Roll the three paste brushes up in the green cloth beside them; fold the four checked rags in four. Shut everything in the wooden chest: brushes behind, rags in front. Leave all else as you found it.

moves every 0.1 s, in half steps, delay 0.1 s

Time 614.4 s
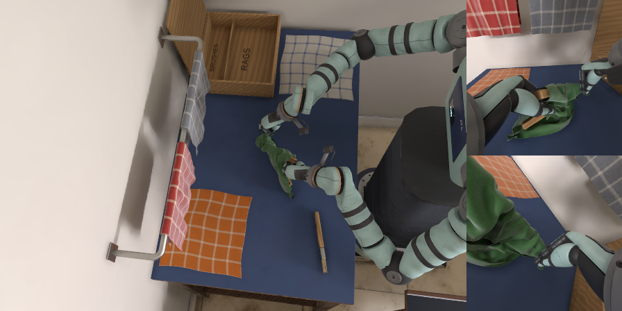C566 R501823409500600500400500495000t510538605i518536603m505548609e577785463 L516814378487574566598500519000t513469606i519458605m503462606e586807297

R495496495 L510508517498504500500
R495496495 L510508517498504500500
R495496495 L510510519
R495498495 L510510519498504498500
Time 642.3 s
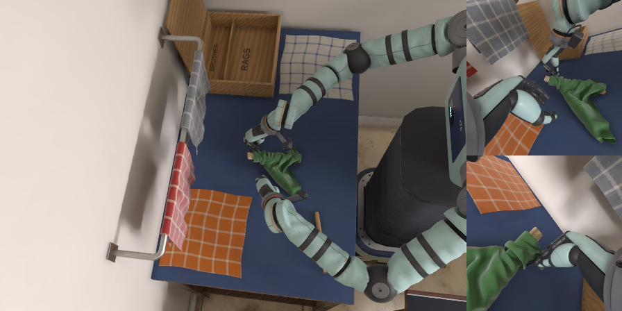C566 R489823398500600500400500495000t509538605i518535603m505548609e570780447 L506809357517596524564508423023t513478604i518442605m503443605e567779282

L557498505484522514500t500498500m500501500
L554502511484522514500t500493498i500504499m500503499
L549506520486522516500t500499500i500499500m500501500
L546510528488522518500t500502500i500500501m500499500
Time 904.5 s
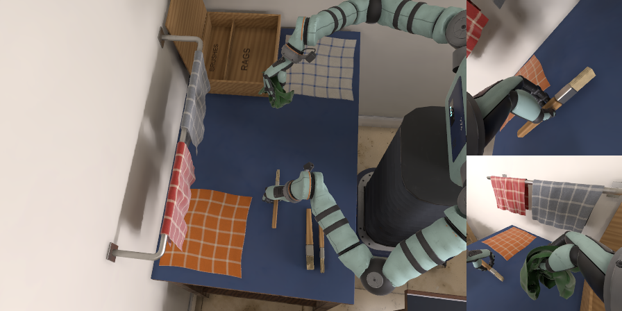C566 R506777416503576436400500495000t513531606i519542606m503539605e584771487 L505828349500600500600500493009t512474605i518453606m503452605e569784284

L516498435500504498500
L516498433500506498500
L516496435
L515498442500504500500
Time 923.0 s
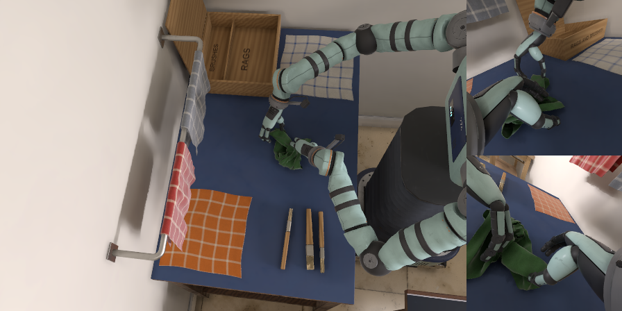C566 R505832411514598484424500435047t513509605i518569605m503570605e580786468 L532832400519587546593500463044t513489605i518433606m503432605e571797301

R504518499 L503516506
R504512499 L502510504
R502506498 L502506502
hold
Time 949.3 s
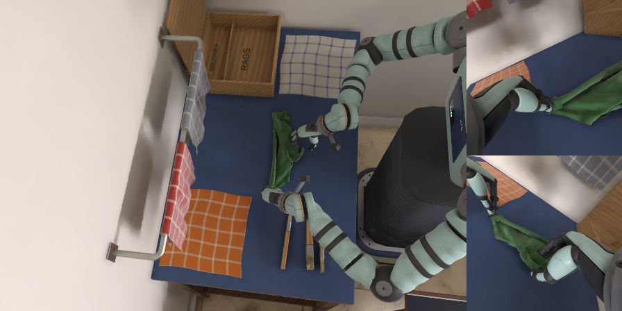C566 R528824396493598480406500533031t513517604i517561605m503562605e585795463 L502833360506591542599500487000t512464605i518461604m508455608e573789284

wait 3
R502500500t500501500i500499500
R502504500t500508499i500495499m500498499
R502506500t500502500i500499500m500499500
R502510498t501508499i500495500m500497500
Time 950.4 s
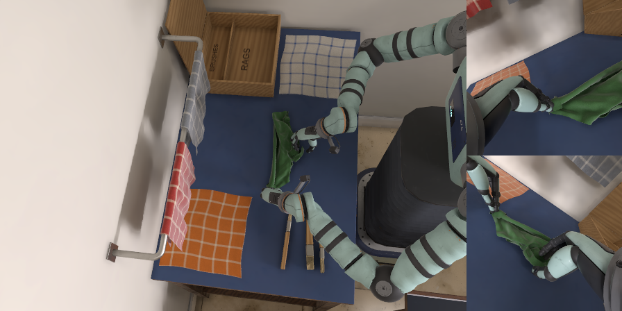C566 R527829395493598480406500533023t513523604i517558605m503559605e586796463 L502833360506591542599500487000t512464605i518461604m508455608e573789284

R502514498
R502512498
R502508500e496496501
R502504500
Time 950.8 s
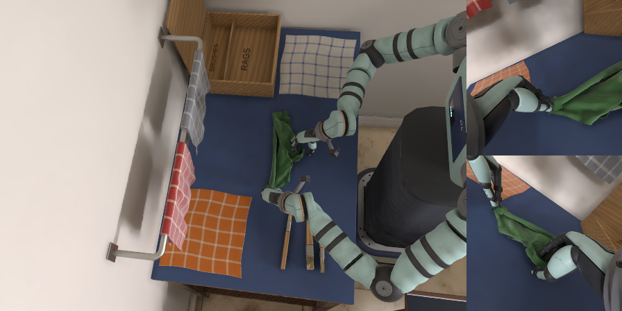C566 R527832394493598480405500533027t513520605i517559605m503559605e586797462 L502833360506591542599500487000t512464605i518461604m508455608e573789284

hold
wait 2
Rt500506500i500495500m500496500
hold
Rt500506500i500495500m500496500
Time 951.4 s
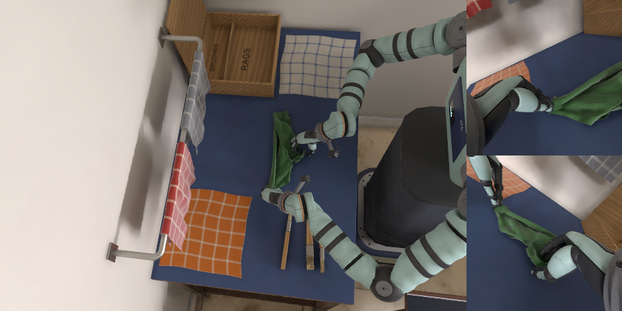C566 R527833394493598480406500533020t513523605i517556605m503556605e586796462 L502833360506591542599500487000t512464605i518461604m508455608e573789284

Rt500505500i500495500m500496500
Rt500505500i500495500m500496500
Rt500505500i500495500m500496500
Rt500505500i500495500m500496500
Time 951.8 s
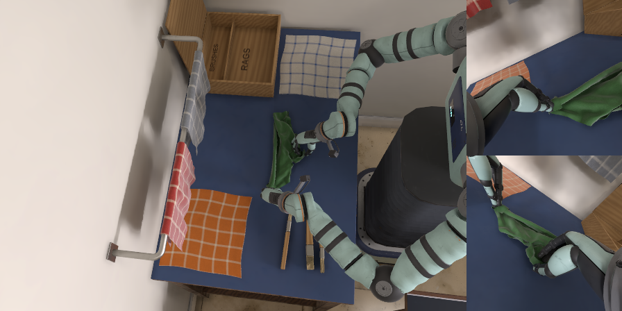C566 R527833394493598480406500533010t513528605i517551605m503552605e586796462 L502833360506591542599500487000t512464605i518461604m508455608e573789284

Rt499505500i500495500m500496500
Rt499505500i500495500m500495500
Rt500506500i500494500m500495500
Rt500506499i500494499m500495500
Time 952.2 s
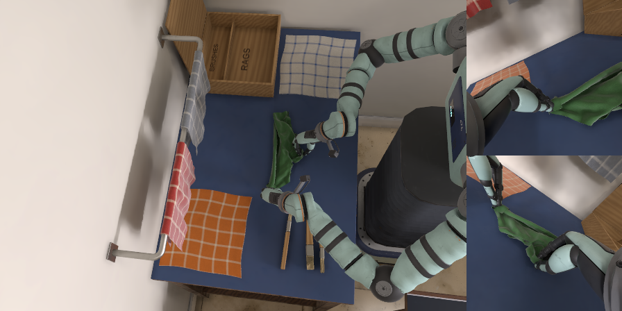C566 R527833394493598480406500533000t512534605i517546606m503547605e586796462 L502833360506591542599500487000t512464605i518461604m508455608e573789284

Rt500507499i500493498m500495500
Rt500506499m500495500
Rt500503499i500498499m500494499
Rt501507498i500496499m501497499
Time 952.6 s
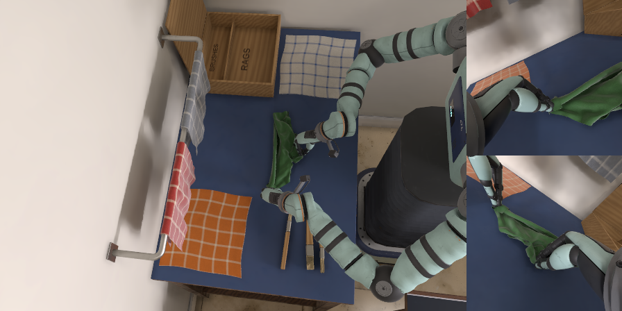C566 R527833394493598480406500533000t512534606i518543606m503543606e586796462 L502833360506591542599500487000t512464605i518461604m508455608e573789284

Rt502512497i499493498m501496498
Rt502517495i499490496m501495497
Rt502518494i498490496m500494497
hold
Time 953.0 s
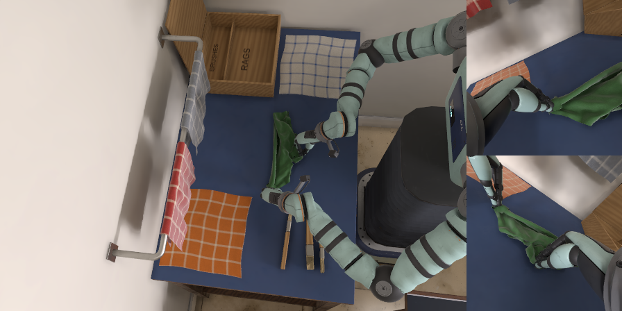C566 R527833394493598480406500533000t512535606i519542605m503543606e586796462 L502833360506591542599500487000t512464605i518461604m508455608e573789284

hold
hold
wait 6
Ri500490496
hold
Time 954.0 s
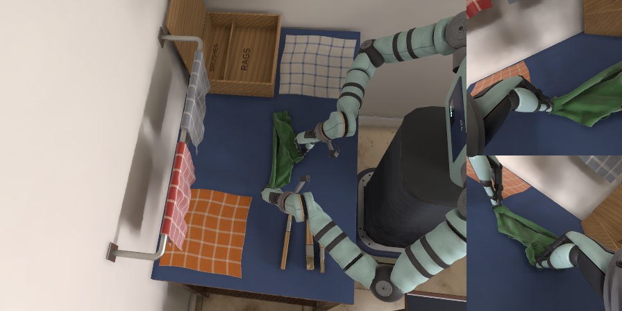C566 R527833394493598480406500533000t511535606i517542605m502543606e586796462 L502833360506591542599500487000t512464605i518461604m508455608e573789284

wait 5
R502496502t503519494i499490496m502493497 L504496501
R504492503t504524491i499486494m502491496 L504494501
R504488503t504525490m501491495 L506492499t504475490i498512494
R504486503m500491495 L506490499
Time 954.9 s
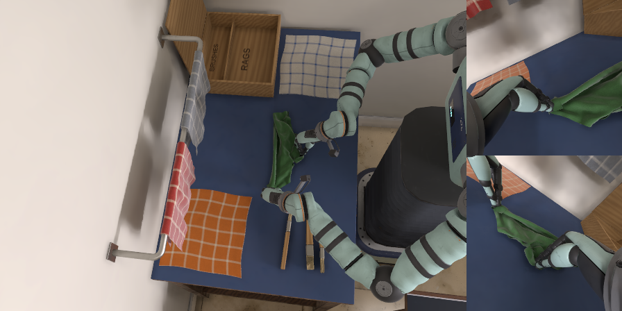C566 R528832395493598480406500533000t511535606i517541605m504542607e586796463 L502832360505591542599500488000t511464605i518461604m508455608e573789284

R507484505i499486494 L508488499i498512494
R507482507 L508488501m497512493
R507482507 L508490501t504475490
R507482507 L508488501
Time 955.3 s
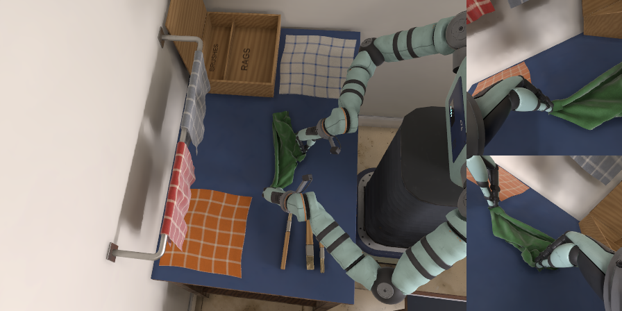C566 R529828396493598480405500533000t511535606i518540605m502542606e587796464 L503830360505591542599500488000t511464605i518461604m508455608e574789283

R505482507500498500500 L510484501
R505480507498496500500 L510482499t504476490
R503480508496494501500 L512478498
R503478508494492503500 L514474498
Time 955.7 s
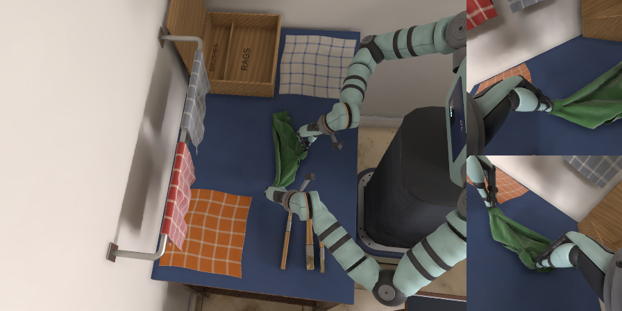C566 R529825397494597478405500530000t511535606i518540605m502542606e587795466 L505827360505591542599500488000t511463605i518461604m508455608e574788281

R503478510494490503500 L514474500
R503478510494490501500 L514474500
R503478510494490501500 L514474498
R503478510492490501500e501482526 L514474498
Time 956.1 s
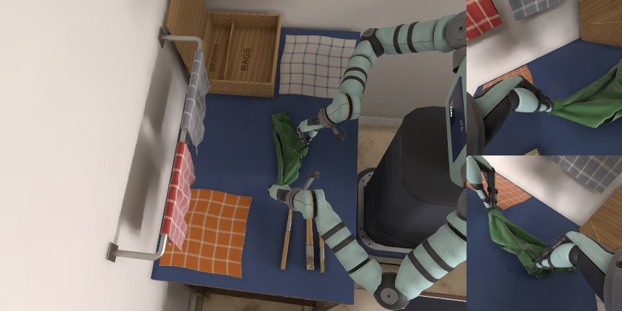C566 R530820399494596474403500523000t511536605i518540605m502542606e588793471 L508822360505591542599500488000t511464605i518461604m508455608e574786279

R501478510492490501500 L512474500
R501476510494490503500 L512472500
R503478510494492503500 L514474498
R503482508494492501500t504525490 L512476498
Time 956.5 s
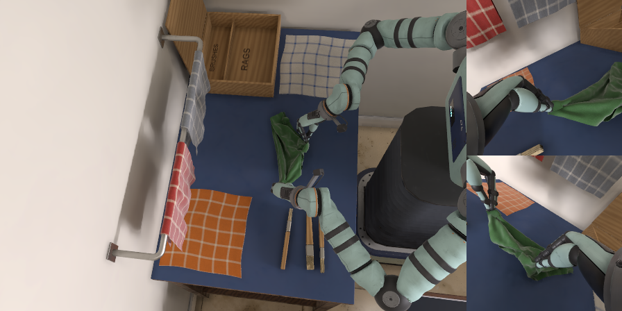C566 R530816401495595469401500516000t511536605i518540605m502542606e589789477 L511817359505591542599500488000t511463605i518461604m508455608e574784277

R503484506496494501500 L510482501
R502488504498496500500 L506486501
R502494502498498500500
hold
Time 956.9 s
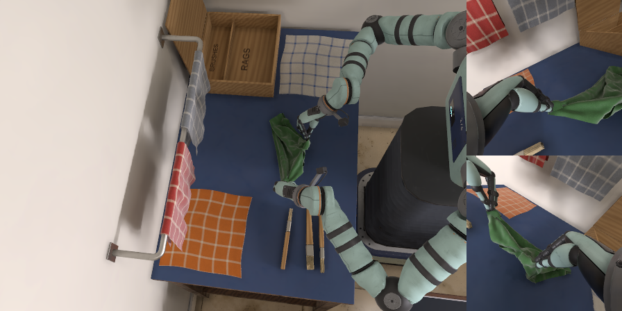C566 R530814401496594466401500512000t511536605i518540605m502542606e589788479 L512814359505590542599500488000t511463605i518461604m508455608e574782276

hold
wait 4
R502498504
R503498506
R505496505
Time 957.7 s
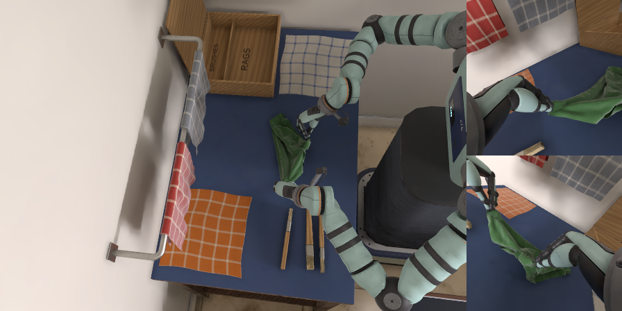C566 R530814402496594466401500512000t510536605i518539604m502542606e590788479 L512814359506591542599500487000t511463605i518461604m508455608e574782276

R505496505
R505496507
R505496507
R505498507
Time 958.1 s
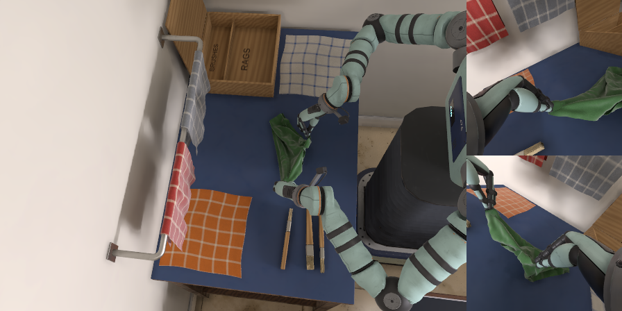C566 R530814403496594466401500512000t511536605i518539604m502542606e590788481 L512814359506591542599500487000t511463605i518461604m508455608e574782276

R507498507
R505496505
R503496506
hold
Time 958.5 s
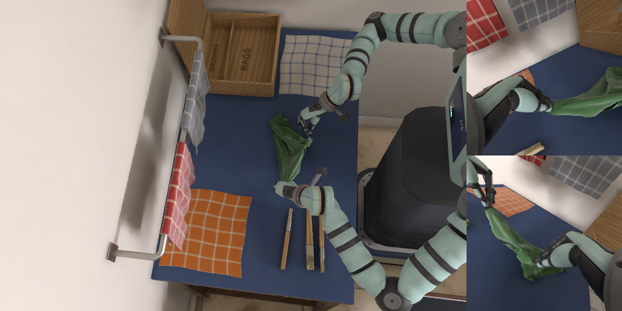C566 R531814405496594466401500512000t511536605i518539604m502542606e591788482 L512814359506591542599500487000t511463605i518461604m508455608e574782276

hold
hold
R504498501
R504498503
R505496505
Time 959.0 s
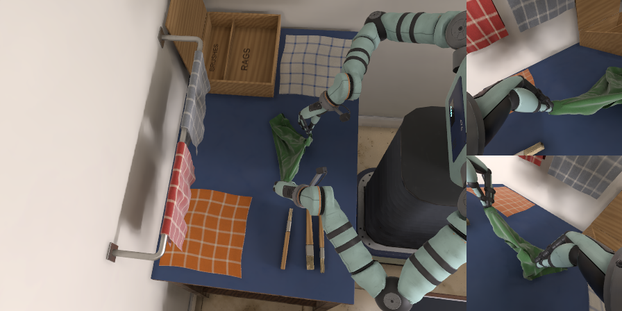C566 R531814405496594466401500512000t511536605i518539604m502542606e592788482 L512814359506591542599500487000t511463605i518461604m508455608e574782276

R505496507
hold
R504498503
hold
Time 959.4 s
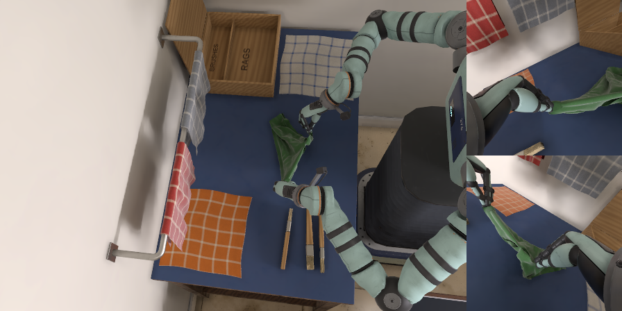C566 R532814406496594466401500512000t510536605i518539604m502542606e592788483 L512814359506591542599500487000t511463605i518461604m508455608e574782276

R502496502
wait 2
R502498504
R505498505
R505496505
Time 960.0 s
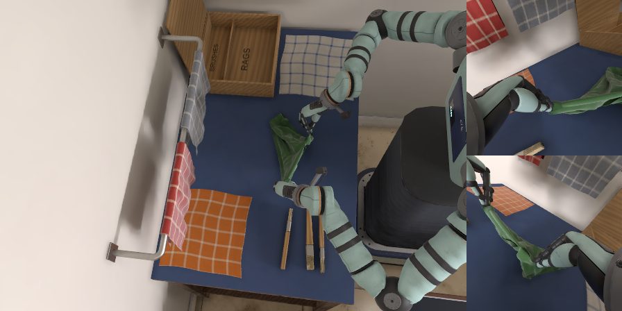C566 R532814407496594466401500512000t511536605i518539604m502542606e593787484 L512814359506591542599500487000t511463605i518461604m508455608e574782276

R505496505
R505498505
R505498505
hold
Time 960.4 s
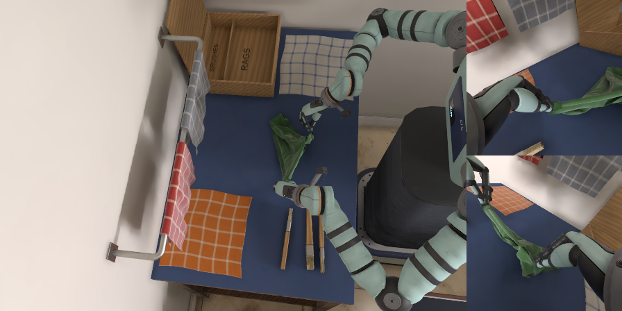C566 R532814408496594466401500512000t510536605i518539605m502542606e594787485 L512814360506590542599500487000t511463605i518461604m508455608e574782276

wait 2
R502496502
R502496504
R505496505
R505498507
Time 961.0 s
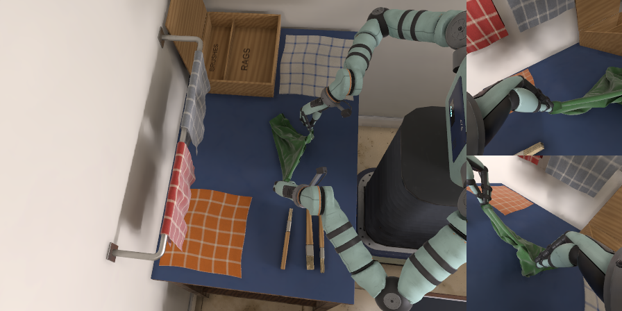C566 R533814409496594466401500512000t511536605i518539605m502542606e594787485 L512814360506590542599500487000t511463605i518461604m508455608e574782276

R505498507
hold
hold
R502496502
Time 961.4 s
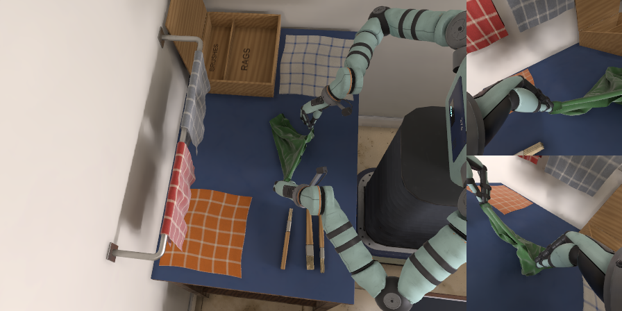C566 R533814410496594466401500512000t511536605i518539605m502542606e595787486 L512814360506590542599500487000t511463605i518461604m508455608e574782276

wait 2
R504496503
R505496505
R505498507
R505498507
R505496507
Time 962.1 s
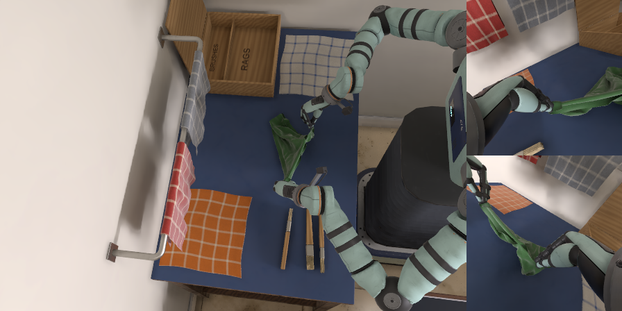C566 R534814411496594466401500512000t511536605i518539605m502542606e596787487 L512814360506590542599500487000t511464605i518461604m508455608e574783276

R505496505
hold
hold
Rt505528488i497485493m503490495 Lt505472488i498514493m497513493
Rt507536482i497480489m503487493 Lt506465482i497519489m497516491
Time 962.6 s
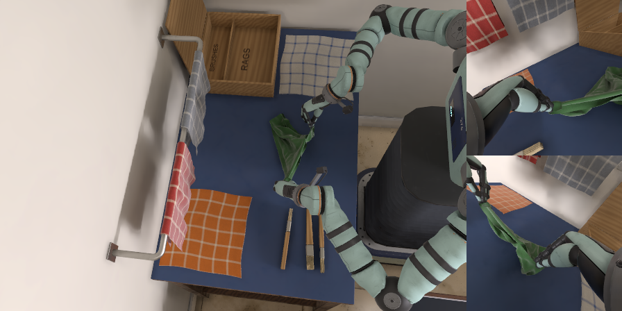C566 R534814411496594466401500512000t511536605i518539605m502542606e596787487 L512814360506590542599500487000t511464605i518462604m508455608e574783276

Rt507536480i496480488 Lt506464481
Rt506534481m502487492 Li497518489
hold
hold
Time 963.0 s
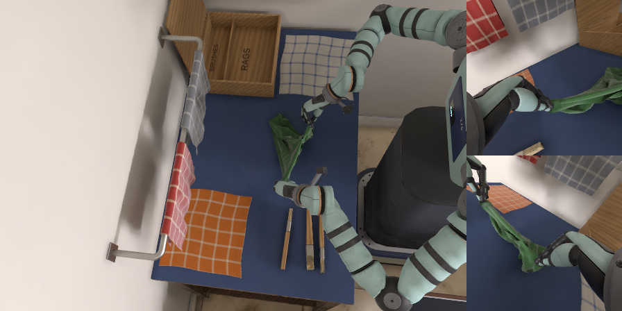C566 R534814411496594466401500512000t511541604i518537604m503543607e596786487 L512814360506590542599500487000t510461605i517464603m503455608e574783276

R503498506499500492500 Lt508466481
R501498506498500486500
R501496506498500482500
R501496508499500480500
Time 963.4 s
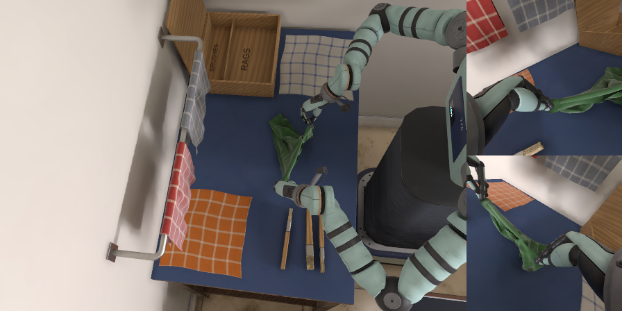C566 R534814412504593465401509512000t512541604i518537604m504543607e594784488 L512814360506590542599500487000t510460604i518464603m503455608e574783276

R501496508499500480500
R501496506498500484500
R502498504499500490500
hold
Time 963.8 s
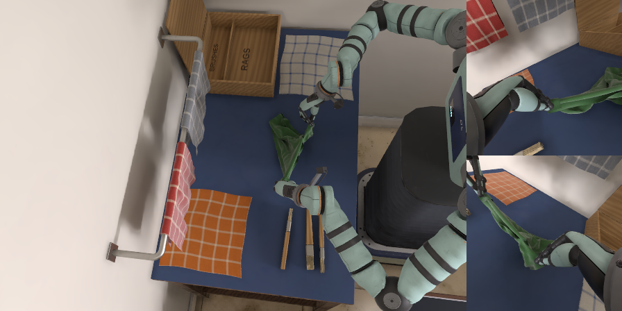C566 R534814412515592463403521512000t512542604i518537604m504543607e592782487 L512814360506590542599500487000t510460604i518464603m503455608e574783276

R502496504
hold
hold
R504496503501500508500
R506496503502500518500
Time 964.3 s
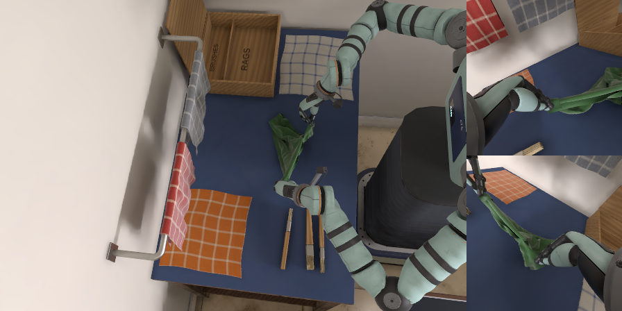C566 R534814412513592463402519511000t512542604i518537604m504543607e592782488 L512814360506590542599500487000t510460604i518464603m503455608e574783276

R507498505505502526500
R509498505506502529500
R509498505504500532500
R509498505504500532500
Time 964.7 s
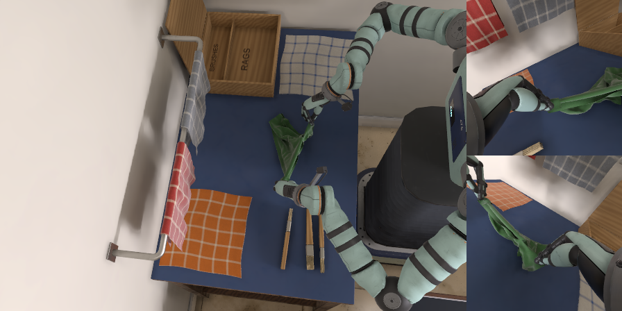C566 R535814413491594466401494512000t512542604i518538604m504543607e598787489 L512814360506590542599500487000t510460604i518464603m503455608e574783276

R509498505504500528500
R507496505503500526500 Lm502517490
R505496505504500518500
hold
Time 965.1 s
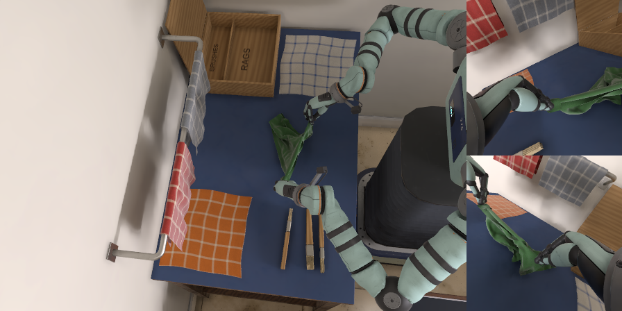C566 R535814414477592468403480511000t512543604i518538604m504543607e604791490 L512814360506590542599500487000t510460604i518464603m503455608e574783276

hold
R502498504500502498500
R502498504499502490500
R501496506498500482500e480478505
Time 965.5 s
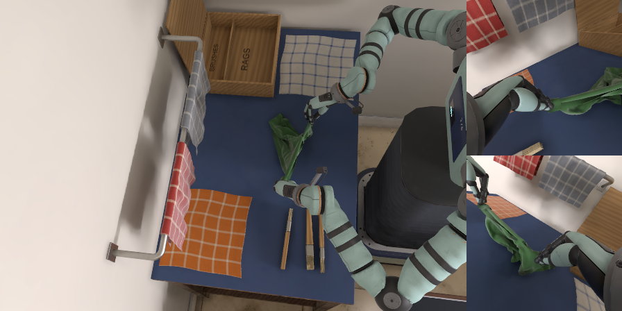C566 R535814414480592468402483512000t512543603i518538604m504544607e603790490 L512814360506590542599500487000t510460604i518464603m503455608e574783276

R499496508497500474500
R499498508498502470500
R499496508498502470500
R501494508496500470500
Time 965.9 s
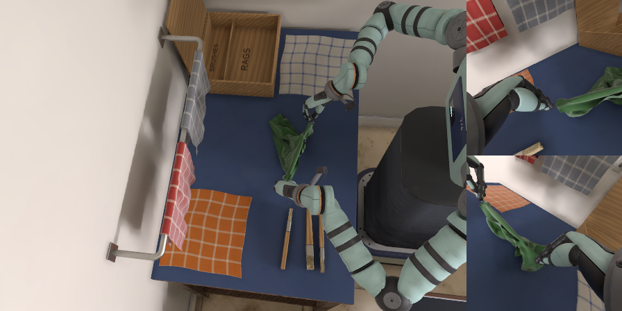C566 R535814415499594466401503513000t512543603i518538604m503544607e598785490 L512814359506591542599500487000t510458604i518464603m503458607e574782276

R501494504496500472500 Lt507470483
R500496502497500476500
R500498500498500486500 Lt502503501i500495502m500501499
Lt502505501
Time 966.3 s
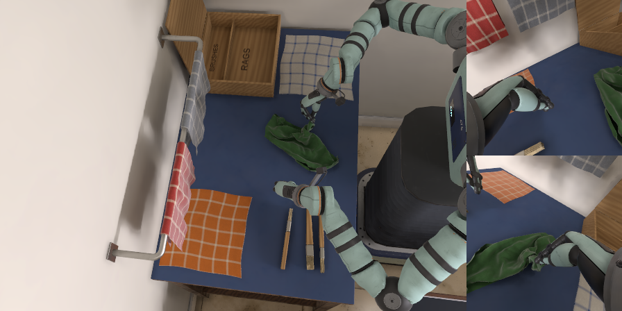C566 R535814415515592464403520512000t512543603i518538604m503544607e594781490 L512814359506591542599500488000t510458604i518462604m503458607e574782276

hold
hold
Lt502503500m500502498
Li501498500
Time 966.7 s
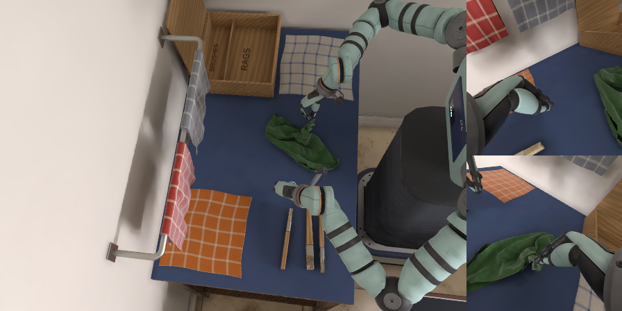C566 R535814415515592464403520512000t512543603i518538604m503544607e594781490 L512814359506591542599500487000t510460604i518460605m503457607e574782276

Lm500501499
Lt502502500
Li501497501
Lt501501500
Lm500502499
Ri496482489 Li501497501
hold
Li502497501
hold
Lt500501500
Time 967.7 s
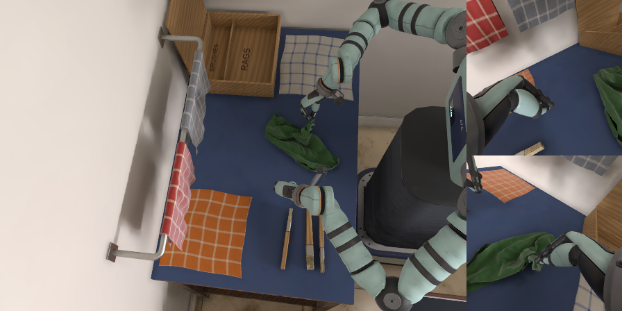C566 R535814415515592464403520512000t512543603i518538604m503544607e594781490 L512814359506591542599500487000t510461602i520462604m502457606e574782276

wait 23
Li502496501
Lt499501499
hold
Li501497501
hold
hold
hold
hold
hold
hold
hold
Lt500500501
hold
hold
Lt499500500
hold
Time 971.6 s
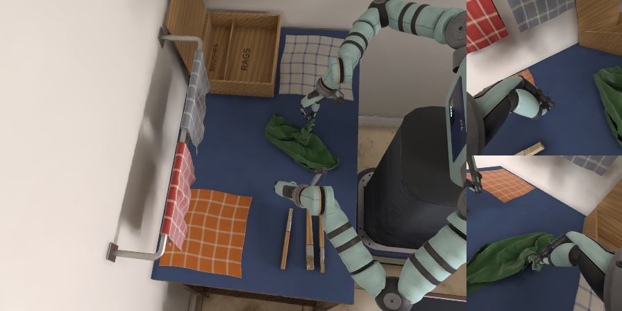C566 R535814415515592464403520512000t512543603i518538604m503544607e594781490 L512814359506591542599500487000t510461602i520461605m502457606e574782276

L506496503t499504501i501495502m500498501
L513496510500502500500t499518503i502483504m499486502
L523498521500506500500t499531502i501471503m500473501
R502496502 L534498532500508500500t500531500i499472500m500473499
L544496541502510500500t501520499i499484498m502483498
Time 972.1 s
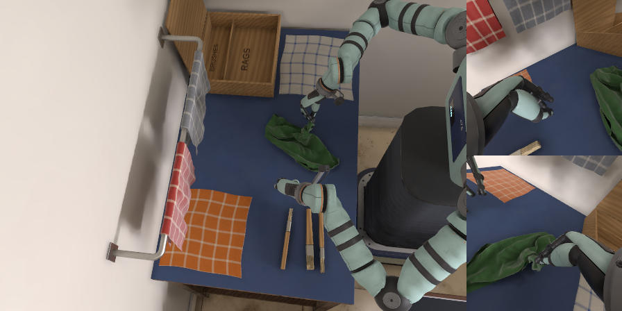C566 R535814415515592464403520512000t512543603i518538604m503544607e594781490 L515814363507591542599500485029t509481605i522441609m501439608e574784278

L546496546502512500500t502509499i498489497m501492498
L546496546502512500500i498495498m501497499
L548498546502512500500
L548500544502512500500
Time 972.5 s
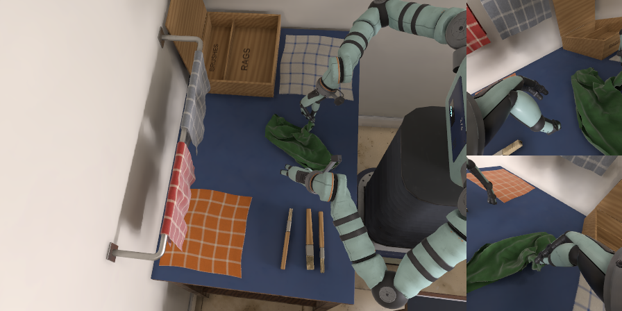C566 R535814415515592464403520512000t512543603i518538604m503544607e594781490 L526814374511590542597500475056t511495604i519427606m503427605e573787282

L544504543502512500500t501500501
L540510541502514500500
L535516540502514498500
L533520538502514498500t501499500i499500500
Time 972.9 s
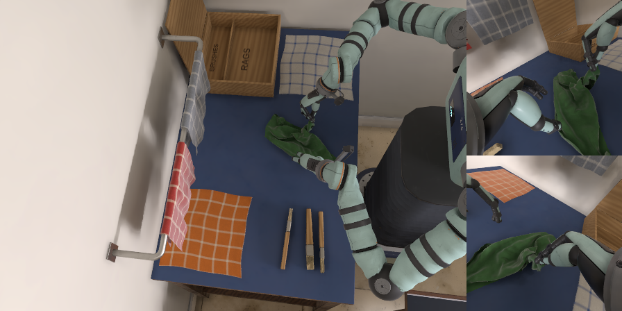C566 R535814415515592464403520512000t512543603i518538604m503544607e594781490 L535817384516589542594500466056t512495605i519427606m503426605e573791287

L533520536504514499500
L531522534504514499500
L526522529502512500500
L519522522502508500500
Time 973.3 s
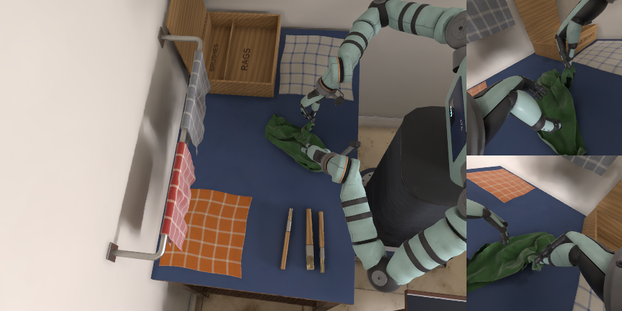C566 R535814415515592464403520512000t512543603i518538604m503544607e594781490 L541822391520589542590500457055t512494604i518427606m503426605e574795292

L512522515
L507522509500502500500
L505522507
L503522506
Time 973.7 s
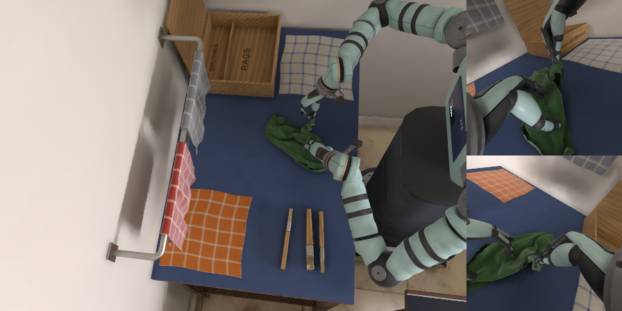C566 R535814415515592464403520512000t512543603i518538604m503544607e594781490 L543827394521588542589500454055t512494604i518427606m503426605e575798294

L502522504
L503522506
L503520506
L502516504
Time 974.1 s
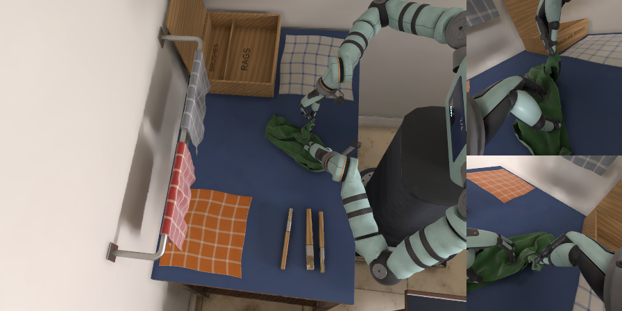C566 R535814415515592464403520512000t512543603i518538604m503544607e594781490 L543833395521588542589500454055t512494604i518427606m503426605e577800296

L502510502
L502504500
hold
Lm500501500
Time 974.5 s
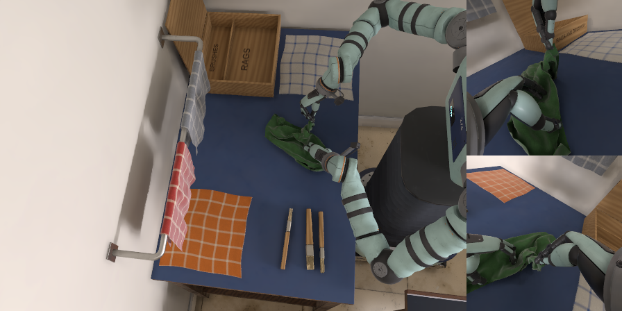C566 R535814415515592464403520512000t512543603i518538604m503544607e594781490 L543835396521588542589500454055t512494604i518427606m503426605e578801296

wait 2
Lt500495500i500504500m500505500
hold
Lt500495500m500505500
Lt500495500i500504500m500505500
